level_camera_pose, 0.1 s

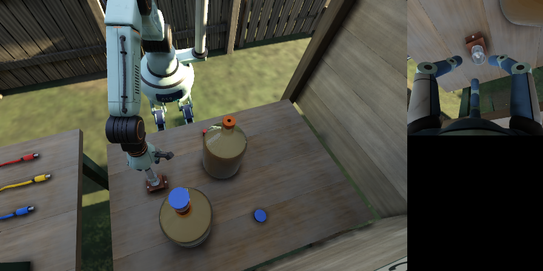R -191 655 260, 1 100 -2, -56 -1 -83, 55, tips 0 -35 146, 31 18 146, -31 17 146. Base. Camera 1497, 0 85 52, 100 0 0
R452664315501600498444499417055t500500500i500500500m500500500 B500500500

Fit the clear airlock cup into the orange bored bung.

R451668312501600499444500417055i499499500m501500500
